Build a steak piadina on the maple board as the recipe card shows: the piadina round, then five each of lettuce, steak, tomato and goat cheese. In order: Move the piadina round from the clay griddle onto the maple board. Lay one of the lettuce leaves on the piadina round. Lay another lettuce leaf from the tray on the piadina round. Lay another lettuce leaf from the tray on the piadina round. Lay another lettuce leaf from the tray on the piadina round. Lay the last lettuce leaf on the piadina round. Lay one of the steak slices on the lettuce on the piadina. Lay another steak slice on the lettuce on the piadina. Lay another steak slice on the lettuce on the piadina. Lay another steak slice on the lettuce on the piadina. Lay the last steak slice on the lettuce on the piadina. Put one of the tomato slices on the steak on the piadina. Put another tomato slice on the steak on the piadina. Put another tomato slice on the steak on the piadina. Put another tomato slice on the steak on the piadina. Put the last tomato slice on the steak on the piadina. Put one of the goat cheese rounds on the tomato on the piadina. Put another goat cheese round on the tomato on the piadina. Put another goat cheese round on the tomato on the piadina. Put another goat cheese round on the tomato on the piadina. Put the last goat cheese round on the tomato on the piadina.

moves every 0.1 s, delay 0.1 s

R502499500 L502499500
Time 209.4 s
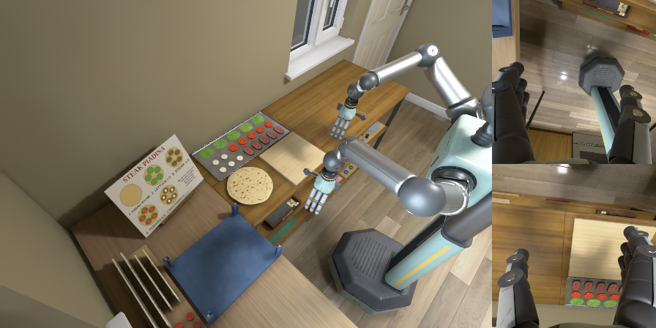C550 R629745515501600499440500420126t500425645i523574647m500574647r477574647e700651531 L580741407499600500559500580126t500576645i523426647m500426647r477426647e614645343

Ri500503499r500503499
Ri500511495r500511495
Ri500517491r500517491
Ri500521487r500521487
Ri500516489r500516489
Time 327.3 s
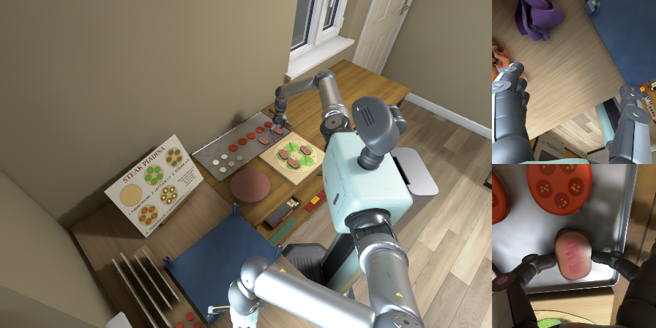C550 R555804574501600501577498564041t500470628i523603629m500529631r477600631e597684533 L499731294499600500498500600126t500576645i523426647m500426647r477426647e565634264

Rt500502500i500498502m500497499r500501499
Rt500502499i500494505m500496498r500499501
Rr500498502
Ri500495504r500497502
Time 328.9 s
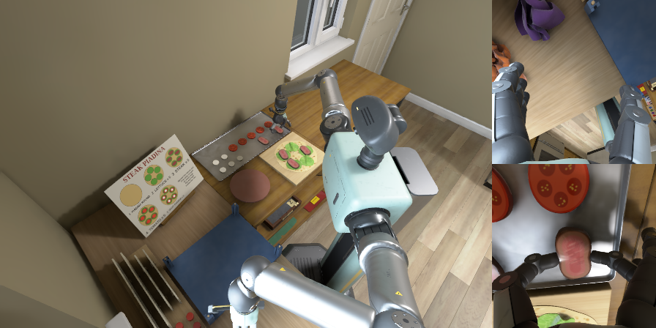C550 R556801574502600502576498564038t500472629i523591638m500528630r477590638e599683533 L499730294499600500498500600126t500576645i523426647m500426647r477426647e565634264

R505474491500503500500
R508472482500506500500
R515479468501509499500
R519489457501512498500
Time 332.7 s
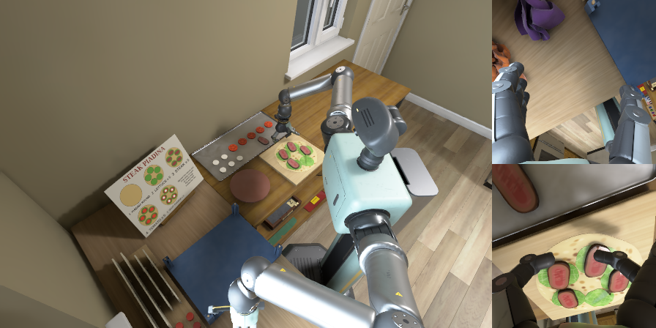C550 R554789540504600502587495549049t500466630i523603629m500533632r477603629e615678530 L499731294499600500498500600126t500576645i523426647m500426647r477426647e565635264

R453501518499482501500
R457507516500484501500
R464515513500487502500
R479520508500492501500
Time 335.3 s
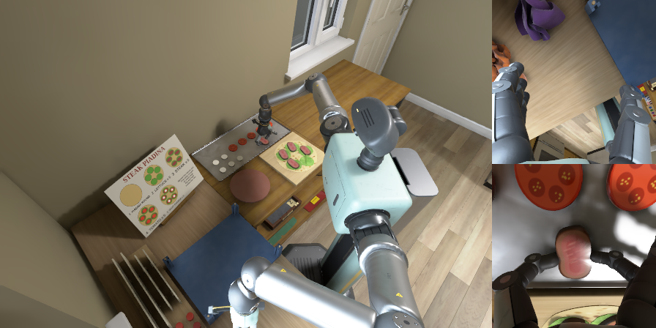C550 R531804550501600501568498574038t500472629i523602630m500528631r477602630e588688533 L499731294499600500498500600126t500576645i523426647m500426647r477426647e565635264

R502502500i500496503r500496503
Ri500497503r500494505
Rt500502500i500496503r500494505
Ri500495504
Rr500497502
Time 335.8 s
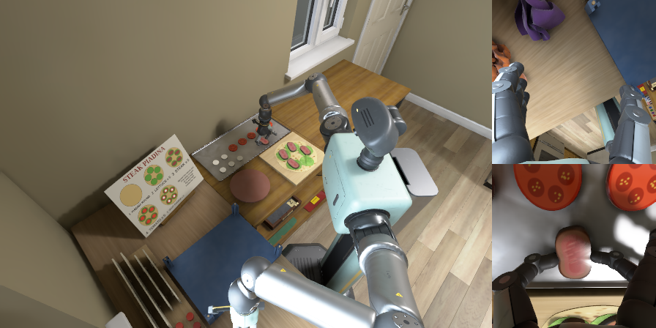C550 R531804550501600501568498574039t500471628i523598634m500528630r477597634e588688533 L499731294499600500498500600126t500576645i523426647m500426647r477426647e565635264

R501501499r500498501
R501500499i500497502r500498502
R501498499r500495503
R501496499i500497502r500495504
R501494499i500496503r500496503
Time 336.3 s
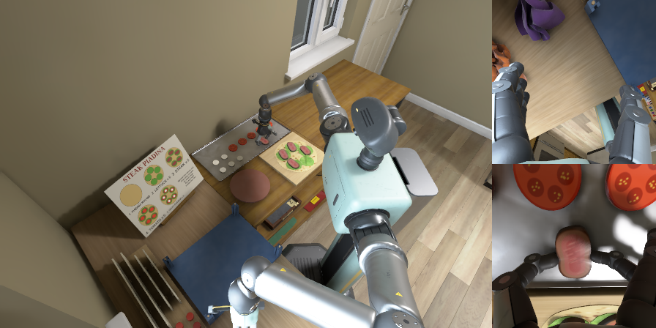C550 R531804550502600502568498574039t500471629i523596635m500528631r477596635e588688533 L499731294499600500498500600126t500576645i523426647m500426647r477426647e565635264

R501492499i500496503r500496503
R502486499r500499501
R503480498
R509474494500504500500r500501499
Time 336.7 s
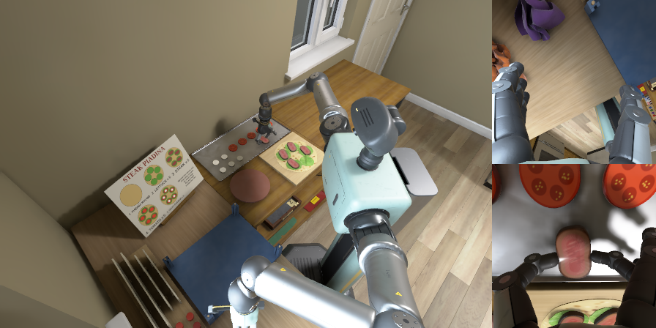C550 R531800550501600501567498574039t500471629i523592638m500528631r477592638e590687534 L499730294499600500498500600126t500576645i523426647m500426647r477426647e565635264

R517472488500508500500r500503498
R528479480501512500500e531490499
R537488472501515499500r500501499
R539495469500517499500r500501499
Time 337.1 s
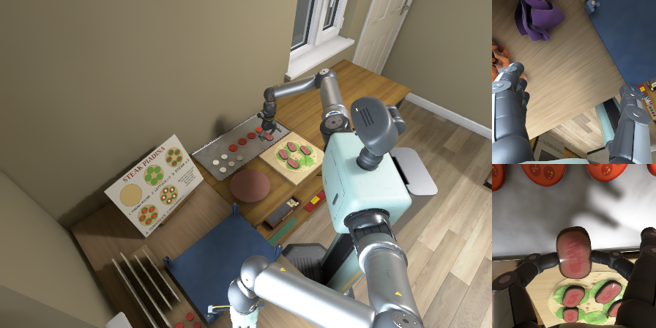C550 R538790545502600502575497566039t500471629i523591638m500528631r477595636e601682533 L499730294499600500498500600126t500576645i523426647m500426647r477426647e565634264

R541499470500518499500
R540499470500518499500r500498501
R539499471500517499500
R540500470500517499500r500497502e528493490
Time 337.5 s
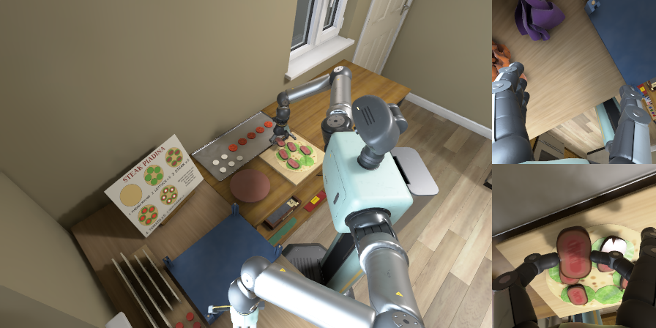C550 R555789531503600502590496543039t500471629i523591638m500528631r477594636e615677530 L499730294499600500498500600126t500576645i523426647m500426647r477426647e564634264

R541500470500518499500r500497502e530494488
R541499470500518499500e528493487
R541500470500517499500e528491486
R539502471500517499500e526491486
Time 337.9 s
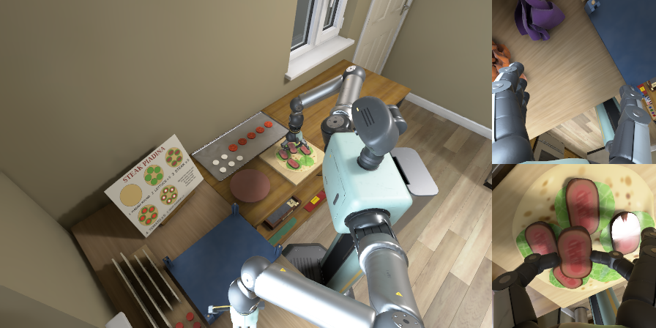C550 R573789518506600501598494517039t500471629i523591638m500528631r477591638e628674525 L499730294499600500498500600126t500576645i523426647m500426647r477426647e565635264

R537505472499516499500e523493486
R530512477499513499500e515498491
R521517485500509499500e507505497
R512518492500505499500e500507502
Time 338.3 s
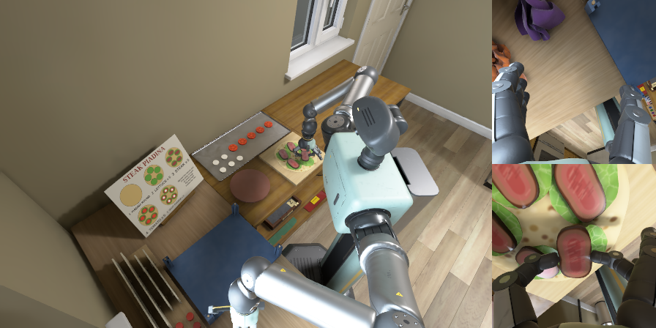C550 R588792506507600500600493493039t500471629i523591638m500528631r477590639e638671519 L499731294499600500498500600126t500576645i523426647m500426647r477426647e564634264

R505515497
R501508500
hold
hold
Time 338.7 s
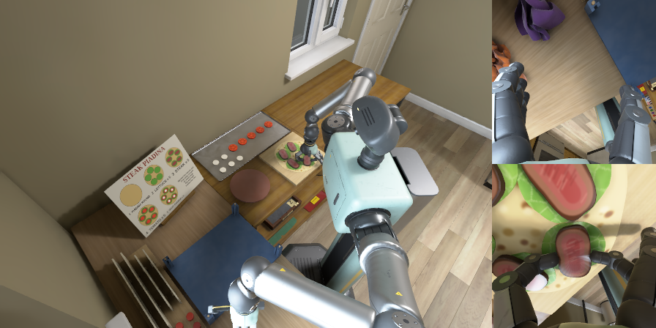C550 R591798504508600499599492489039t500471629i523591638m500528631r477590639e637674521 L499731294499600500498500600126t500576645i523426647m500426647r477426647e564634264

hold
hold
hold
R502500500
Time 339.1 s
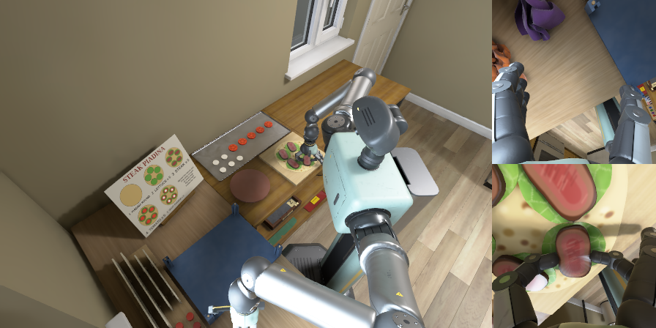C550 R591798504508600499599492489039t500471629i523591638m500528631r477590639e637674520 L499730294499600500498500600126t500576645i523426647m500426647r477426647e564634264

hold
hold
hold
Rt500501500i500501499m500497500r500501499
R500501500t500498502i500505496m500501502r500506496
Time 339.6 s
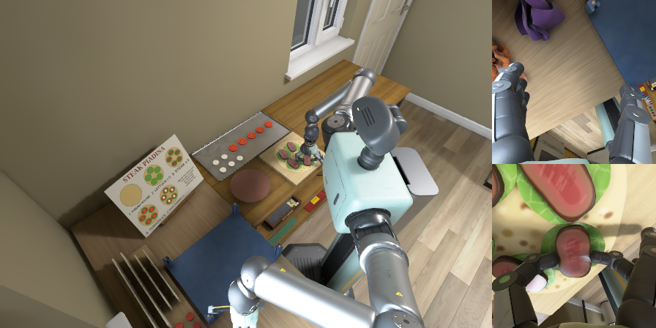C550 R592798504508600499599492489039t500471629i523591638m500528631r477590639e637674520 L499730294499600500498500600126t500576645i523426647m500426647r477426647e564634264

Rt500493504i500510492m500506504r500511492
Rt500492503i500510492m500507504r500511492
R501497499t500492503i500507494m500507504r500507494
R501494499t500493502m500503501
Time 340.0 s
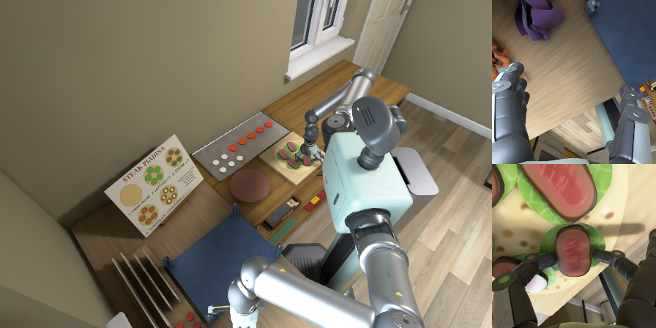C550 R591798504508600499599492489047t500468631i523599632m500533635r477599632e636674521 L499731294499600500498500600126t500576645i523426647m500426647r477426647e564634264

R501490500t500494501m500501500
R502487500t500499500r500503497
R500483501t500501500
R498480504t500501500
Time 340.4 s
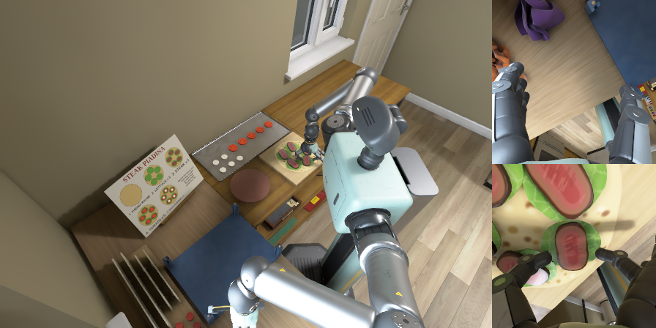C550 R591795504508600499599492489057t500461634i523602629m500536636r477600632e638671519 L499731294499600500498500600126t500576645i523426647m500426647r477426647e564634264

R489480513500500501500e502495497
R479483523e496500503
R471490532500500501500e484504511
R467496537500500501500e477507515
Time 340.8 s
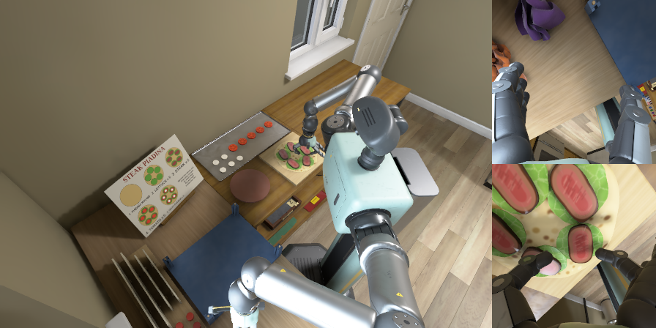C550 R586786510507600499599493489056t500462634i523602629m500536636r477600632e639669518 L499731294499600500498500600126t500576645i523426647m500426647r477426647e564634264

R465499538500500501500e475510516
R465499539500500502500e475511514
R466499538e475510513
R467499537501500501500
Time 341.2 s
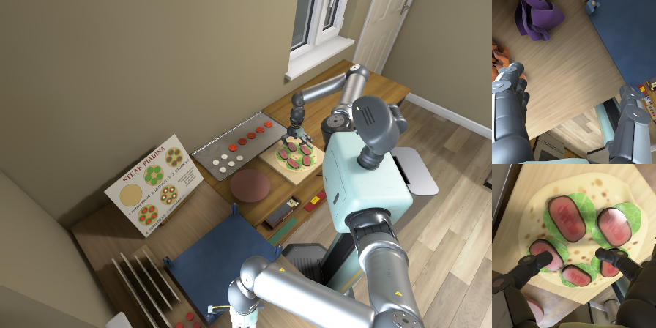C550 R571785527505600499599495489056t500462634i523602629m500536636r477600632e628673525 L499731294499600500498500600126t500576645i523426647m500426647r477426647e564634264

R466499536501500502500
R465499538
R466499538
R466499537501501501500
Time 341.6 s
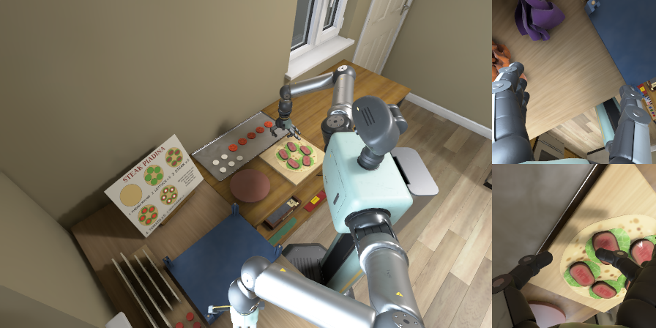C550 R555785544503600499599497489056t500462634i523602629m500536636r477600632e615677530 L499730294499600500498500600126t500576645i523426647m500426647r477426647e565634264

R466499537501501502500
R467499536
R467501536501500502500
R467505535
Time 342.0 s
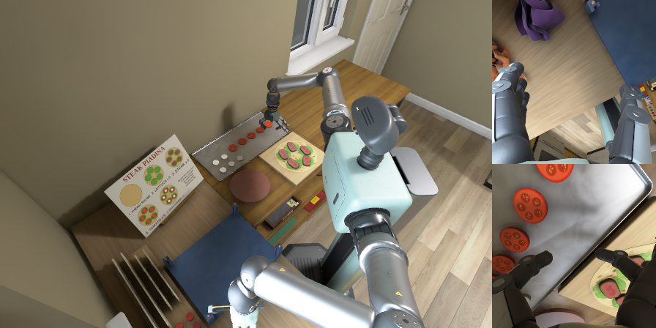C550 R540786561502600499599498488056t500462634i523602629m500536636r477600632e599682533 L499730294499600500498500600126t500576645i523426647m500426647r477426647e565634264

R474515529
R482524521501500501500
R491525511
R498521504
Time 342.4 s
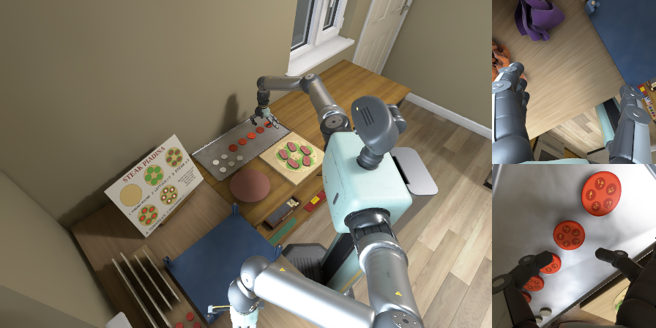C550 R527793574500600499599500489056t500462634i523602629m500536636r477600632e580690533 L499731294499600500498500600126t500576645i523426647m500426647r477426647e565634264

R501511500
hold
hold
hold
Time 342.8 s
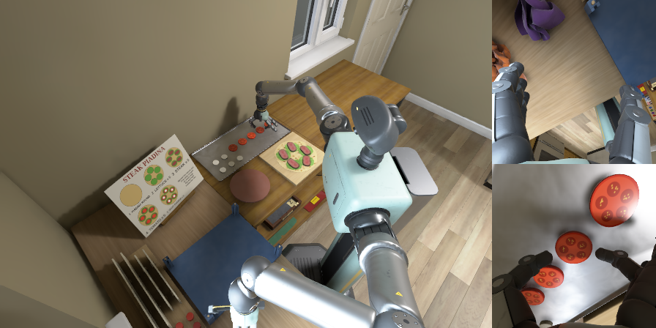C550 R527799575500600500599500489056t500462634i523602629m500536636r477600632e577692532 L499730294499600500498500600126t500576645i523426647m500426647r477426647e565634264

R500506498
R500513497
R500513498
R500509498500500500500
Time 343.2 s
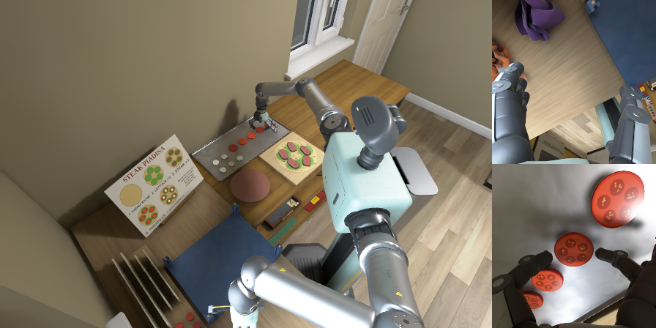C550 R527801575500600500599500489056t500462634i523602629m500536636r477600632e576693532 L499730294499600500498500600126t500576645i523426647m500426647r477426647e565634264

R501506498t500500501
hold
Rm500500502
R501505499t500500502
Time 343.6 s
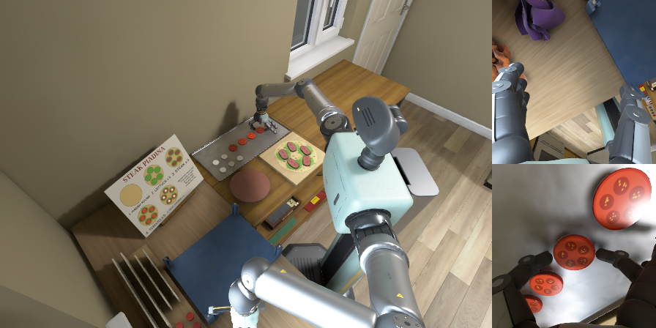C550 R526803575499600500599501489056t500462633i523602629m500536635r477600632e575694532 L499731294499600500498500600126t500576645i523426647m500426647r477426647e565634264

Rt500502499m500497498r500503497
R501507499t500506496m500494496
R501508499
R503508499500499498500m500494498
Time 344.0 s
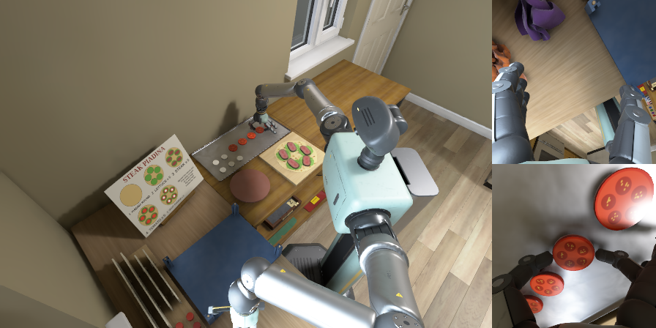C550 R526803575499600500599501489052t500464631i523602629m500534633r477600632e575694531 L499731294499600500498500600126t500576645i523426647m500426647r477426647e565634264

R503507499
R502507499499500498500t500501502m500494501
R501507499t500500503m500497500
R501507499500500499500t500503502i500498502m500494499r500501499
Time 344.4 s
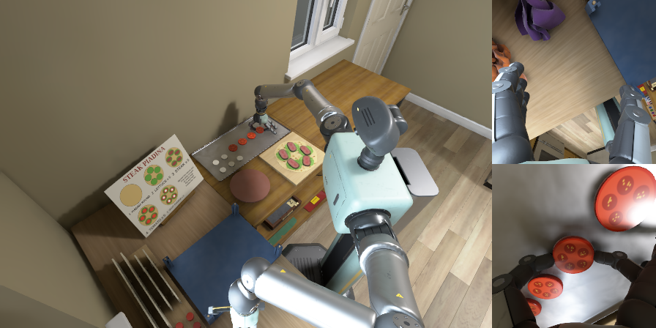C550 R526804575501600500599499489048t500466628i523602629m500532630r477600632e573696531 L499731294499600500498500600126t500576645i523426647m500426647r477426647e565634264

Rt500505501i500495504m500490497r500497502
R502505499t500506501i500494505m500489497r500494505
R502502499500499498500t500507499i500494505m500489497r500492506
R502500499i500494505m500490498r500492506
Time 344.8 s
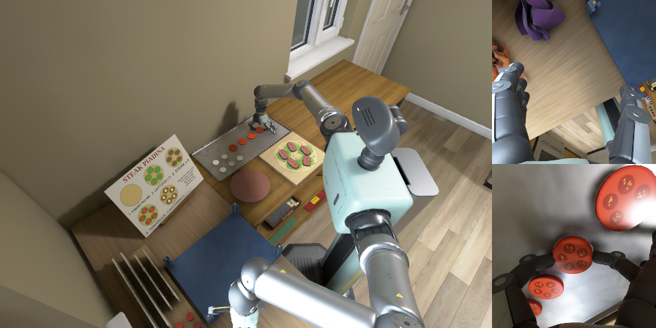C550 R526804575501600500599499489045t500466628i523599632m500529629r477598633e573696531 L499731294499600500498500600126t500576645i523426647m500426647r477426647e565634264

R502498499500500499500t500507499i500494505m500490498r500493505
R501497499t500507499i500493505r500493505
R500496499500500500500t500507499i500493504m500490498r500493504
R501496499t500507498i500493504r500493504
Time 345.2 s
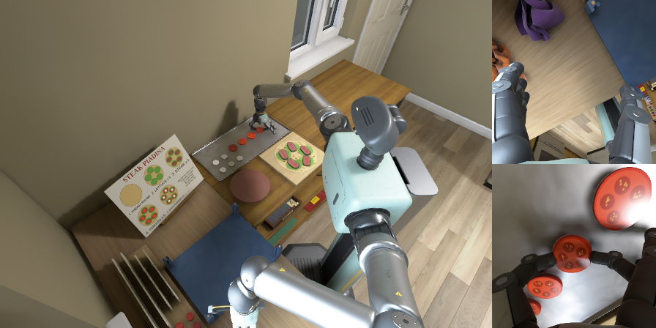C550 R527804575503600500599497489041t500468629i523593637m500527629r477593637e573695531 L499730294499600500498500600126t500576645i523426647m500426647r477426647e565634264

Rt500507498i500493504r500494504
Rt500507498i500493504m500491497r500493504
Ri500493504
Rt500506499i500493504m500492498r500496502
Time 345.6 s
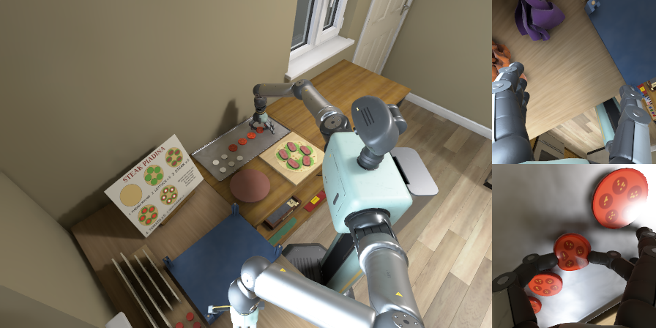C550 R527802575504600500599496489037t500470628i523586641m500525630r477587641e573695531 L499730294499600500498500600126t500576645i523426647m500426647r477426647e565634264

Rt500505499i500494503m500493498r500496502
Rm500494499r500496502
Rt500504499i500497501m500496499r500497501
Ri500501500r500499500
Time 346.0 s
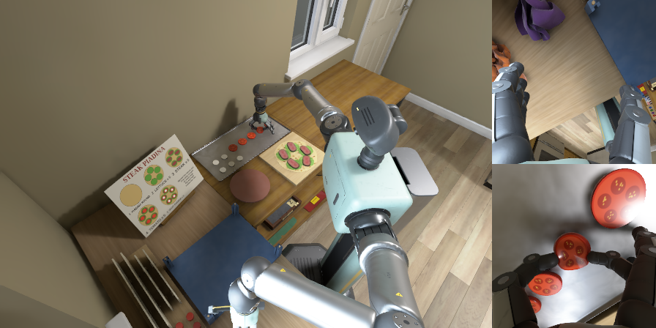C550 R527802575504600500599496489036t500471628i523582643m500524630r477584643e572695531 L499730294499600500498500600126t500576645i523426647m500426647r477426647e565634264

Rt500506499m500492498
Rt500507498i500498501m500490496r500497501
Rr500496502
Rm500490497r500495503
Ri500496502
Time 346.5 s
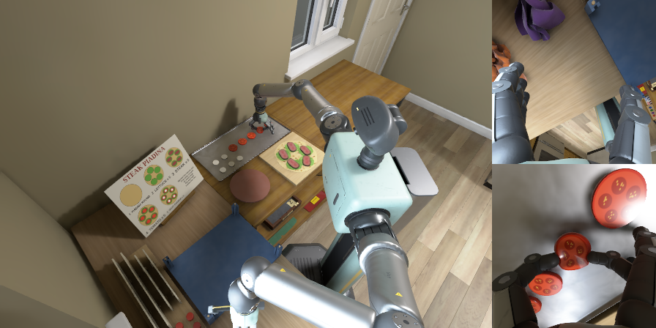C550 R527802575504600500599496489034t500472628i523583643m500524629r477583642e572695531 L499731294499600500498500600126t500576645i523426647m500426647r477426647e565634264

Ri500495502
Rr500496502
Rt500506499m500491498
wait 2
Rt500507498
hold
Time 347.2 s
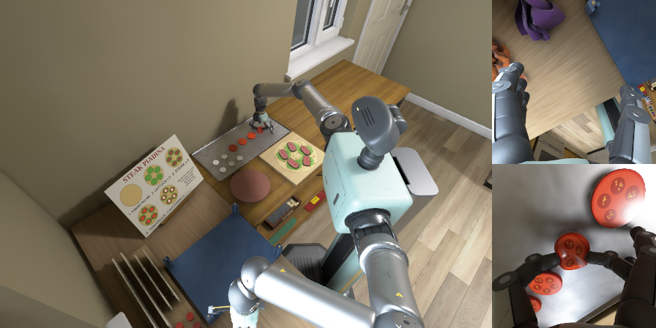C550 R527802575504600500599496489031t500473628i523580644m500522629r477581644e572695531 L499731294499600500498500600126t500576645i523426647m500426647r477426647e565634264

Rr500497501
Rt500504499i500503499m500494498r500503498
R500501500500500502500t500501500i500513493m500499500r500510494
Rt500499501i500519488m500503501r500519488
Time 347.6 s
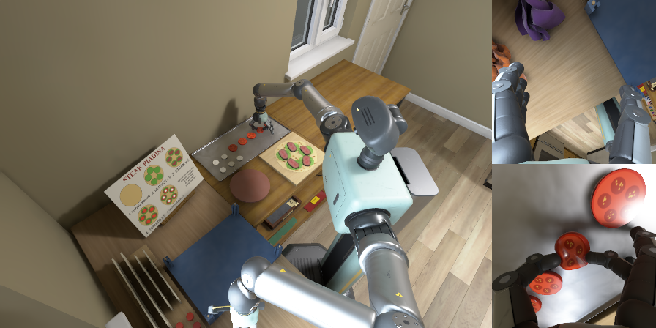C550 R527802575504600500599496489030t500474628i523581643m500522629r477582643e572695531 L499731294499600500498500600126t500576645i523426647m500426647r477426647e565634264

R501500499i500518487m500502501
R501499499500500501500r500512491
hold
Rt500502500
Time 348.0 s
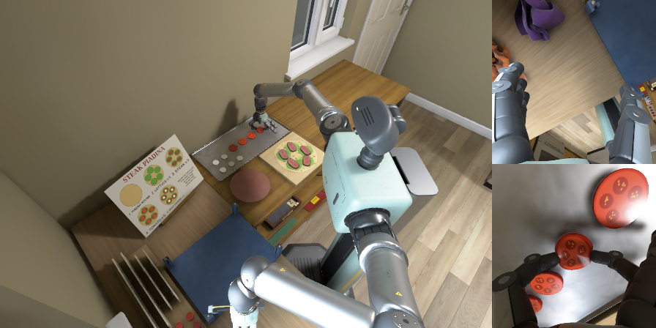C550 R526802575502600500599498489039t500471629i523601631m500528631r477600632e574694531 L499730294499600500498500600126t500576645i523426647m500426647r477426647e565634264

Rm500498499
Rt500504499i500497503m500496498r500498501
Ri500495504r500497503
Ri500494505r500496503
R501498499500500501500i500495504m500496499r500494505
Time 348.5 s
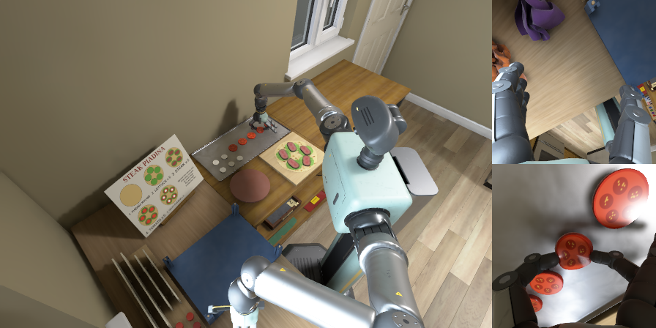C550 R526802575502600500599498489039t500471629i523600631m500528631r477600631e574694531 L499730294499600500498500600126t500576645i523426647m500426647r477426647e565634264

R502497499500500502500i500495504
R502497499500500503500r500495504
R501497499501500503500i500497502r500497502
R501497499501500503500
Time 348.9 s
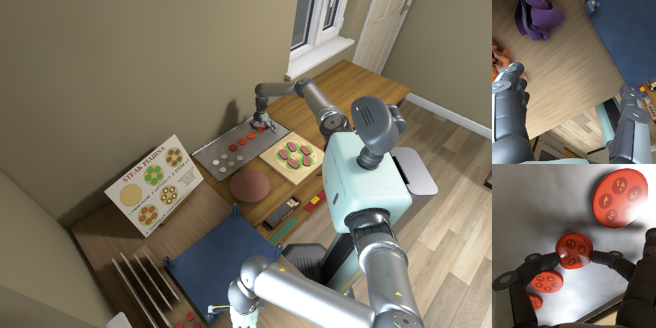C550 R526802575499600500599500489038t500472629i523594636m500528630r477595636e576693532 L499730294499600500498500600126t500576645i523426647m500426647r477426647e565634264

R501497499500500503500
R502497500500500502500r500499500
R501497499500500502500
R501495499
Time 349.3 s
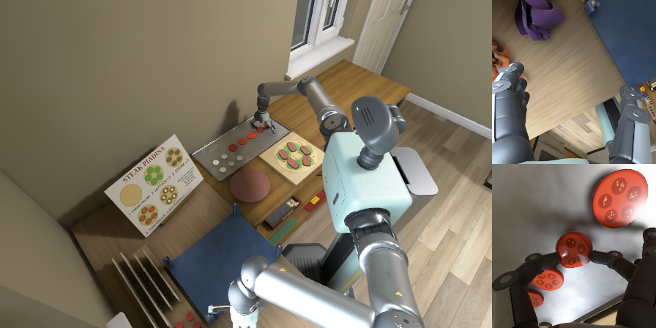C550 R526801575496600500599504489037t500473629i523593637m500527630r477592637e580692532 L499730294499600500498500600126t500576645i523426647m500426647r477426647e565634264

R501493499
R501491499i500499500
R502488499
R502482499
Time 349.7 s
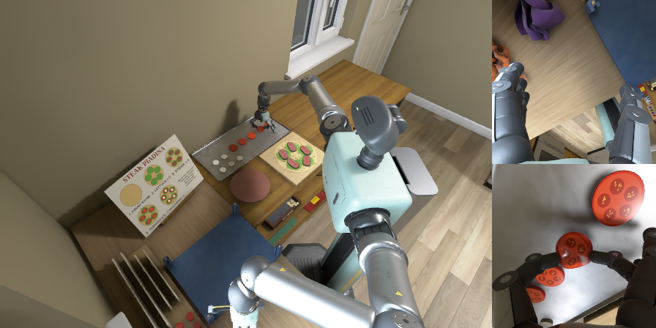C550 R526798575495600500599505489037t500473629i523592637m500527630r477592637e581690533 L499730294499600500498500600126t500576645i523426647m500426647r477426647e565634264

R506476495
R514471487
R525475478500500499500e536484502
R535485470500500498500e542487500
